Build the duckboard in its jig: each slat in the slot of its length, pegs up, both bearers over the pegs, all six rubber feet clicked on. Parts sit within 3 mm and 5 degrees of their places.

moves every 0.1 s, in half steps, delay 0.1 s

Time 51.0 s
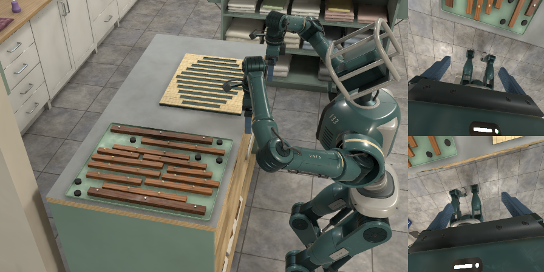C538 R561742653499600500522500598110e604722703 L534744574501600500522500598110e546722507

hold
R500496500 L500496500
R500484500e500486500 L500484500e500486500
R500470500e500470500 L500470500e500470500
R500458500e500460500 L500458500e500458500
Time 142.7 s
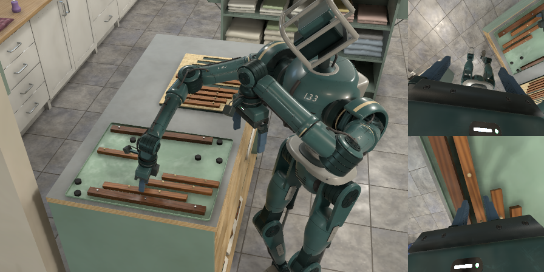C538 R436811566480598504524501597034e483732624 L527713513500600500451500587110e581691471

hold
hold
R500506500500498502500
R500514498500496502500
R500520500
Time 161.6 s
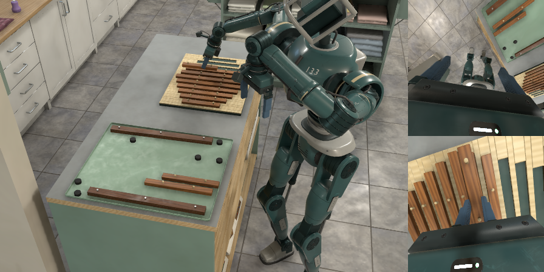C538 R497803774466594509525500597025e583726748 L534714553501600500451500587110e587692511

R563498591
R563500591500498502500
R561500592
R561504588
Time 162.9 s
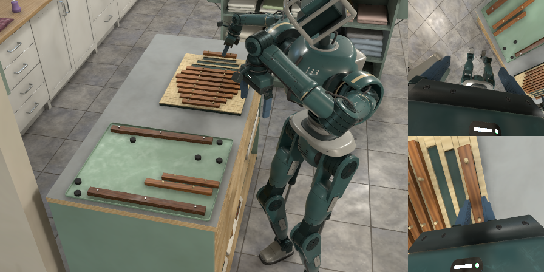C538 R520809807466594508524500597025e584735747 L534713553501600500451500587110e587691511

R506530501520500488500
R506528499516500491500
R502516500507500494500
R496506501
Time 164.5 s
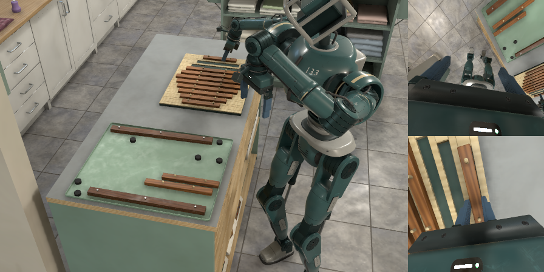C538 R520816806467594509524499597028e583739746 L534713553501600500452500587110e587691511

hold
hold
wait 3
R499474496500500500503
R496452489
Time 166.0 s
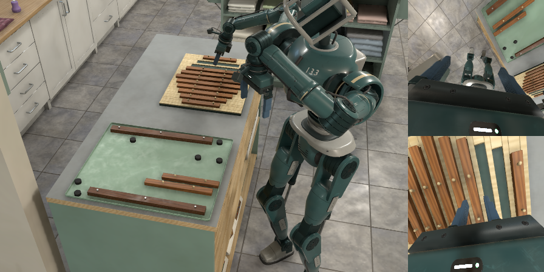C538 R506804773468594510524498597035e588722747 L534713553501600500452500587110e587691511

R464500395e477494507
R465500397e473500508
R466500395498498498500
R468500394
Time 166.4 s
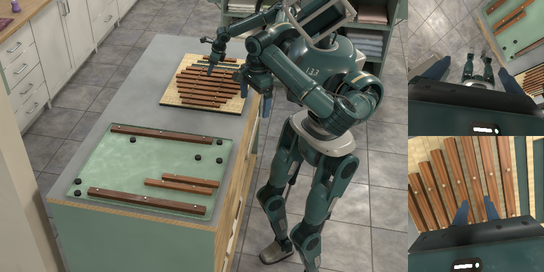C538 R498804750470595509524499597035e582721748 L534713553500600500452500587110e587691511

R468500394500500498500
R470502394e442514506
R472500391498500498500e433520503
R474500393497500496500e425516501
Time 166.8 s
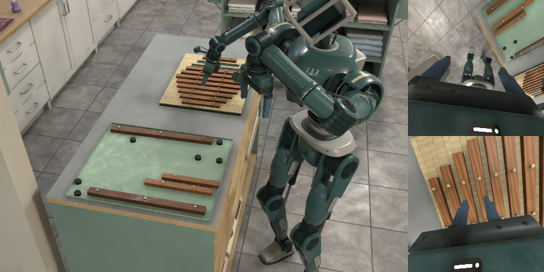C538 R492804727471595508523499597035e569723750 L534714553501600500451500587110e587691511

R476500393
R476500393500500498500
R478500392
R480500392498500498500
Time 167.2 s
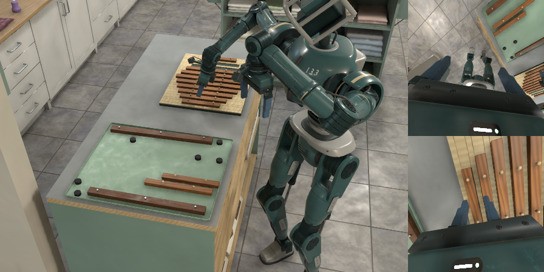C538 R486804703472596507523499597035e548725747 L534713553500600500452500587110e587691511

R482500391
R482500391500500498500
R484502391499500496500
R486502391
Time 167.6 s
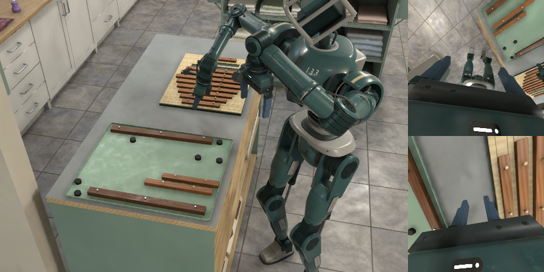C538 R482804679474596507523499597035e524724736 L534713553500600500452500587110e587691511

R488500390e400492420
R488498390498500498500e408490410
R490500390e420490406
R492500389
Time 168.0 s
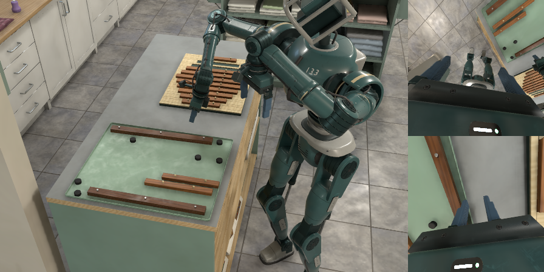C538 R480804655475597506523500597035e504722717 L534713553501600500451500587110e587691511

R492500391500498498500
R494500391499498496500
R496500389
R498500388498500498500e469504398
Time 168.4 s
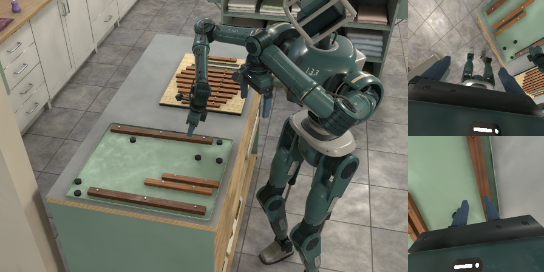C538 R478804631477597506523499597035e493723694 L534713553501600500452500587110e587691511

R500500388e477500397
R500500388498500498500
R502500389
R502500391
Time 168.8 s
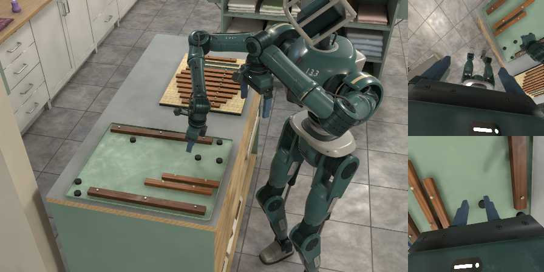C538 R478804606479598505523500597035e490725671 L534713553501600500452500587110e587692511

R503502393
R505506403498498498500e515514405
R504516430e515512434
R502522459498500500500
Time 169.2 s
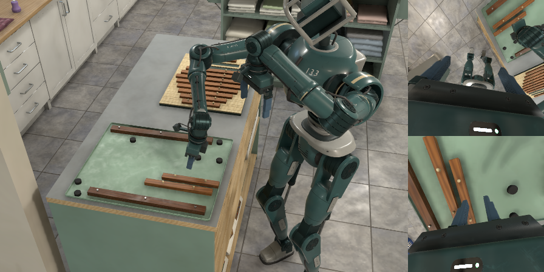C538 R480804584480598504523500597035e493728651 L534713553500600500451500587110e587691511

R501518484
hold
hold
hold
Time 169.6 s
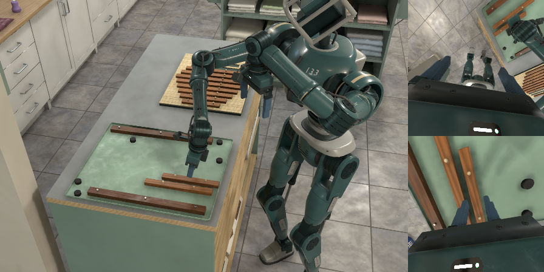C538 R480807581479598504523501597035e494730649 L534713553501600500452500587110e587691511

hold
R494512499
R491526496500500498500
R493534495
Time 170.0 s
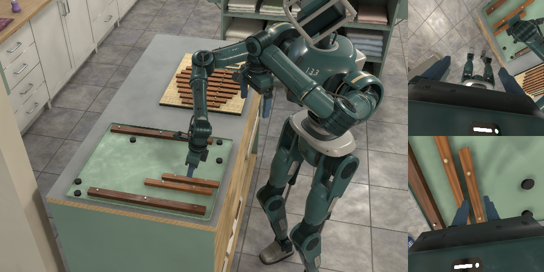C538 R479809580479598504523501597035e494731648 L534713553500600500452500587110e587691511

R497532496
R500526500
R500520500
R500512500
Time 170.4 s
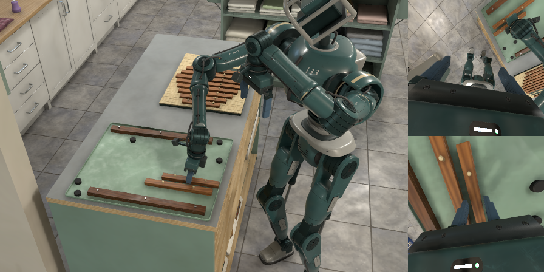C538 R478815580480598504523501597035e495735647 L534713553501600500452500587110e587691511

R500506500
hold
hold
R500500500500500500465
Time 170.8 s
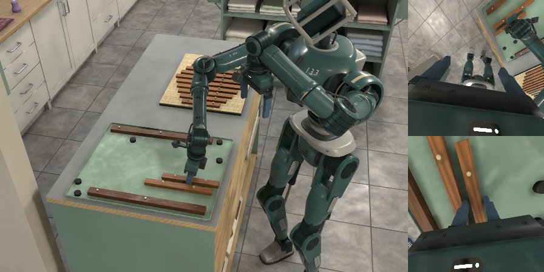C538 R478817580480598504523501597035e496736647 L534713553501600500452500587110e587691511

hold
hold
hold
hold
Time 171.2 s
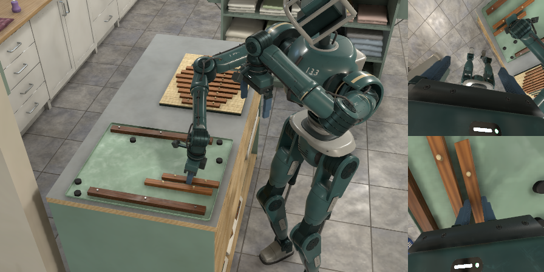C538 R478817580480598504523501597025e496736647 L534713553501600500452500587110e587691511

hold
R500476502
R502452508
R505442534e482458542
R509446565e479456566
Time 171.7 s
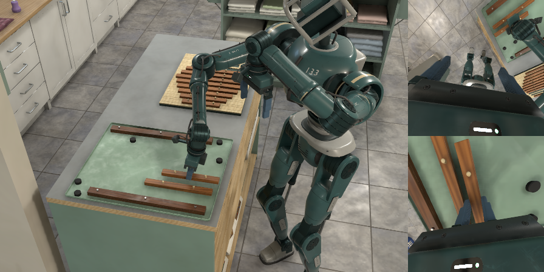C538 R479809583480598504523501597025e493730651 L534714553501600500451500587110e587692511

R512464591e481466586
R516482601
R518496607
R518498609
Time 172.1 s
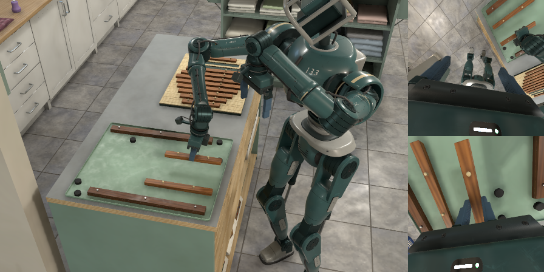C538 R482804604480598503523501597025e490725672 L534713553501600500452500587110e587691511

R518500607
R518500609e516486601
R518500609
R517500605
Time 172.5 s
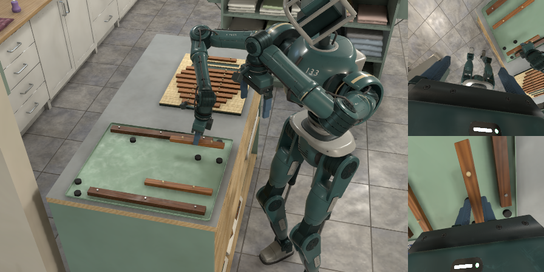C538 R486804627480598503523501597025e493723695 L534713553501600500452500587110e587692511

R516500607
R518500607
R517500605
R517500605
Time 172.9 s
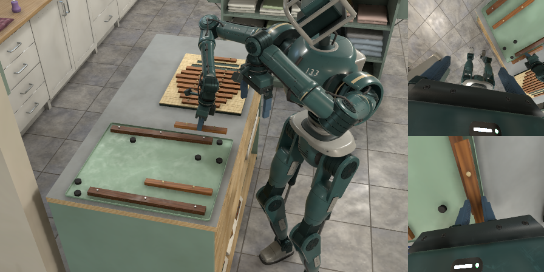C538 R489804651480598504523501597025e505723718 L534713553501600500452500587110e587692511

R517500605
R517500605
R517500605
R517500603
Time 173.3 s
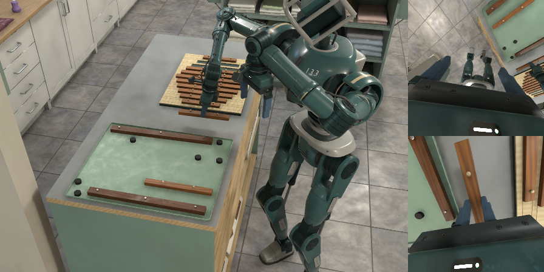C538 R493804674480598504523501597025e527724738 L534713553501600500452500587110e587692511

R517500605
R515498605e623504542
R515498605e619502531
R515500605e610498519
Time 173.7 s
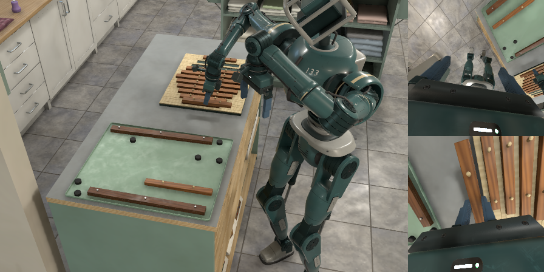C538 R496803697480598504523501597025e553725748 L534713553501600500451500587110e587691511

R518500607e600494508
R517500605e588490503
R515500605e573488497
R516500607e566490495
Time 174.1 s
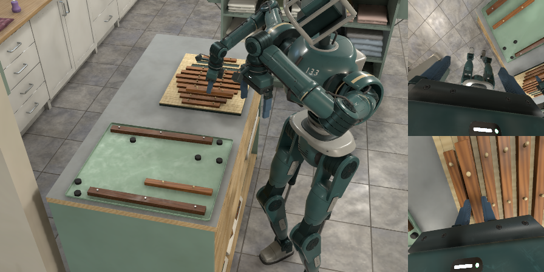C538 R500804720480598504523500597025e573723750 L534714553501600500451500587110e587692511

R518500607e554492493
R518500607e543488491
R515498605e531494492
R515498605e525500493
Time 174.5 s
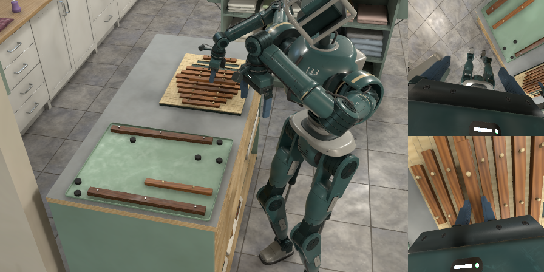C538 R503804743480598505523500597025e583721748 L534713553500600500452500587110e587691511

R515500605e520506496
R516500607
R516498607
R515498605
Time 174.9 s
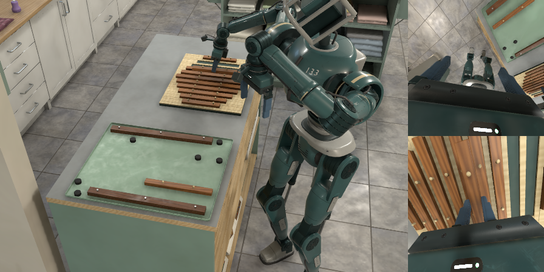C538 R507804767480598504523500597025e585722748 L534713553500600500452500587110e587691511

R515500605
R515502605
R516508601
R514516589502502500500
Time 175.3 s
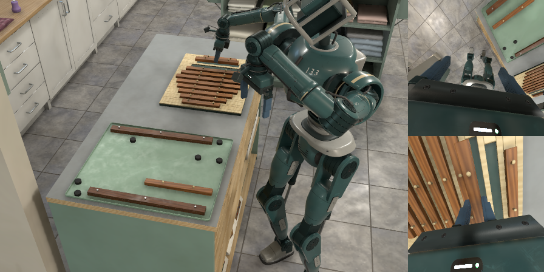C538 R510804789480598504523500597025e581726749 L534713553500600500452500587110e587691511

R508526562
R504532532
R500520512
R500506502
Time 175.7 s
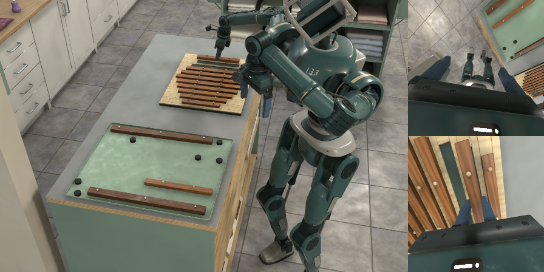C538 R512810798481598505524500597025e576731749 L534713553501600500452500587110e587691511

hold
hold
hold
R502514502509500496500
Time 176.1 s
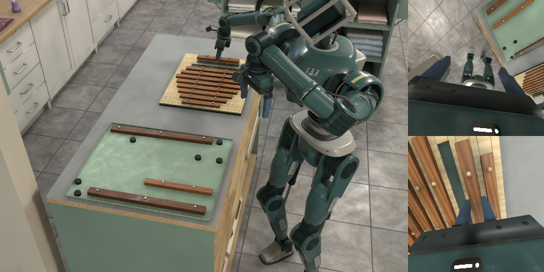C538 R512810798481598505524499597025e576731749 L534713553501600500451500587110e587691511

R504528501518500490500
R504526499516500491500e496498501
R502514500509500494500
R498506500
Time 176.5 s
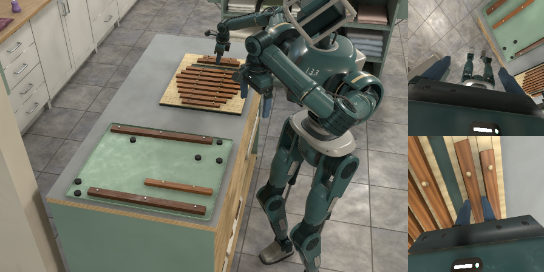C538 R512814798486598516523488596025e575730749 L534713553501600500452500587110e587691511

R495506503
R491508504500500502500
R492510502501500504500
R496506493499500504500
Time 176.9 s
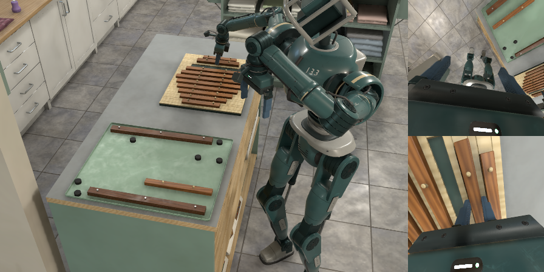C538 R511815798485597517523487596025e575731749 L535713553500600500452500587110e587691511

R498508488495500503500
R503508495485500505500
R506508499476500505500
R508508498482500504500
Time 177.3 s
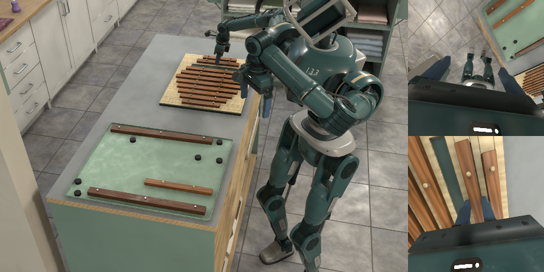C538 R511816798481598508523497597025e574734749 L534713553501600500452500587110e587691511

R506506499
hold
hold
R502504500500500500515
R500502500500500500507
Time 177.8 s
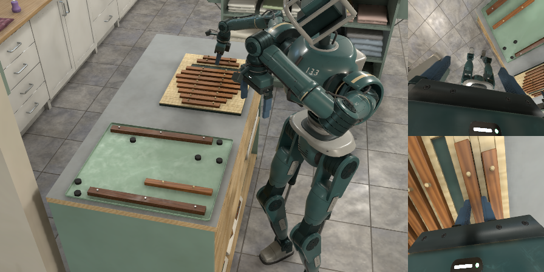C538 R511816798481598505523499597025e574735748 L534713553501600500452500587110e587691511

R498500500
hold
hold
hold
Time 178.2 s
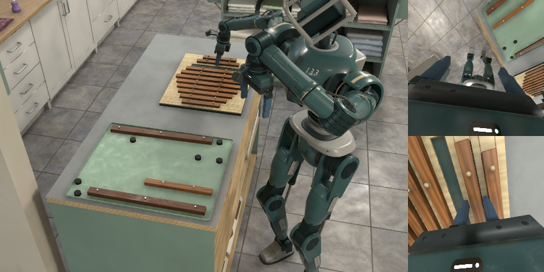C538 R511816798481598505523499597032e574735748 L534713553501600500452500587110e587691511

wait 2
R500476498500500500503
R498452488
R493448456
R486456423
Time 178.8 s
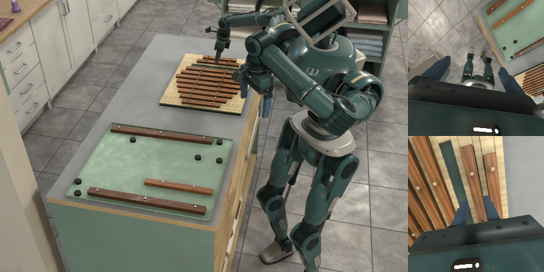C538 R511808794481598505524499597035e578729749 L534713553501600500452500587110e587691511

R480474402
R479490394
R480498390
R480500390e506486499
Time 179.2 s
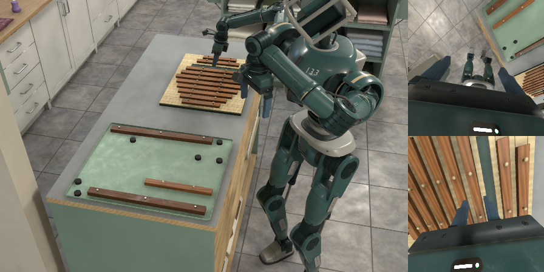C538 R506804771480598506524499597035e583722748 L534713553501600500452500587110e587691511

R480500392e496492501
R478500392e488494502
R478500390e478496504
R478500392e473502506
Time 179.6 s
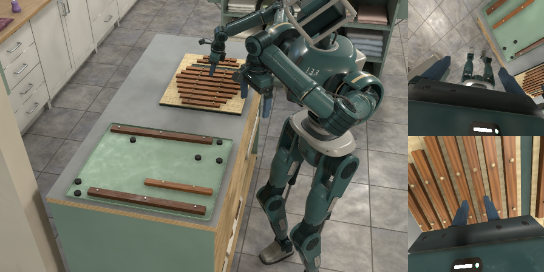C538 R502804748480598506523499597035e581720749 L534713553501600500451500587110e587691511

R480500392
R480502392
R480502392
R478500392e436512505
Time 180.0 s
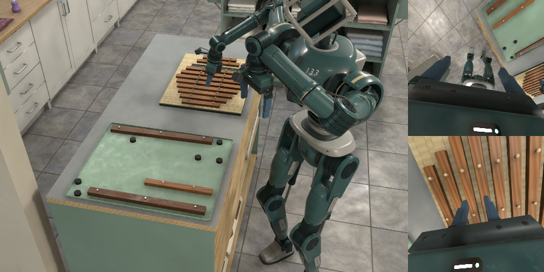C538 R497804724480598506523499597035e571721750 L534713553501600500452500587110e587691511

R478500392e426518499 Le500502500
R478500392
R478498392
R480500392
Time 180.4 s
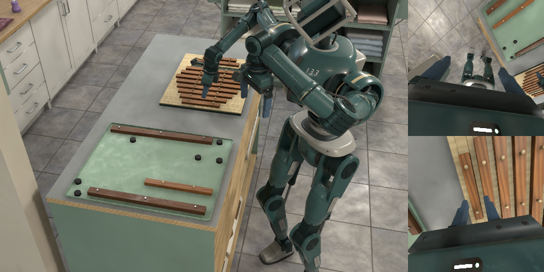C538 R493804700480598505523500597035e552724748 L534713553500600500452500587110e587692511

R478500392
R478500392
R478500392
R479500394
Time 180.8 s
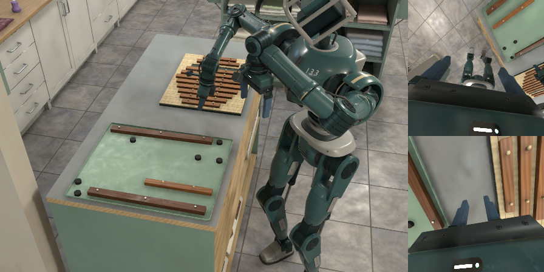C538 R488804677480598505523500597035e527724738 L534713553501600500452500587110e587692511

R478500392e394496421
R479500394e403490414
R478500392
R478500392
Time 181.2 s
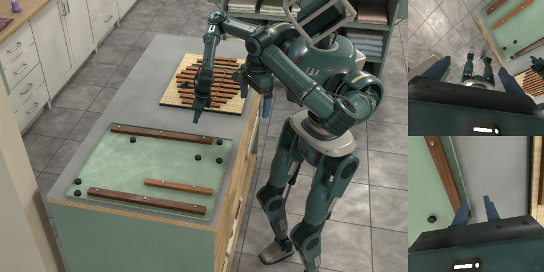C538 R483804653480598505524500597035e506723719 L534713553501600500451500587110e587691511

R480500392
R478500392
R479500394e457502397
R478500392498500502500e465498397
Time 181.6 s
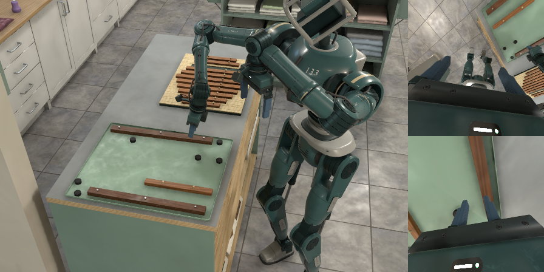C538 R479804629480598505524500597035e494724696 L534713553501600500452500587110e587691511

R478500392
R478500392
R478500390
R478500390
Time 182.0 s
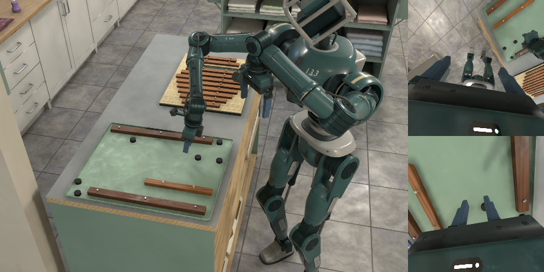C538 R474804605480598505524500597035e490726673 L534713553501600500452500587110e587692511

R478500392
R479500394e515510393
R479502396e523510393
R481506404
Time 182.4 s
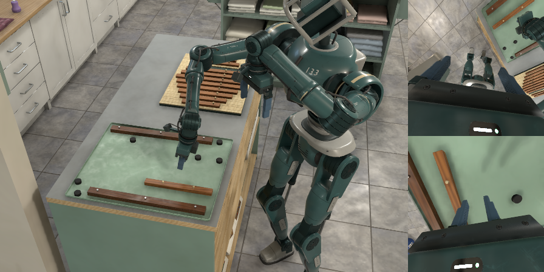C538 R470804582480598505524500597035e494728650 L534713553500600500451500587110e587691511

R486516431
R490520459
R493516485
R497506496
